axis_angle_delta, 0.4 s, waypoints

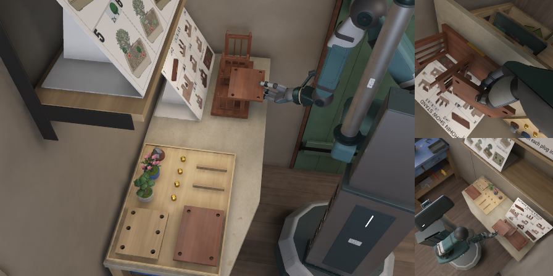R 119 511 1008, 0 96 27, 14 26 -95, 7, tips 15 42 124, 21 64 125, 4 64 125. Base. Camera -960 281 2010, 58 25 -77, 39 -92 0

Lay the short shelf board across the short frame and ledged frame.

position: 0.1 3.0 0.3; rotation: -1.00 0.07 0.00 1.9; gripper: 0.0; thumb: 0.1 1.2 -0.5; index: 0.0 -0.7 -0.2; middle: 0.0 -0.5 -0.2
base: 0.0 0.0 0.0
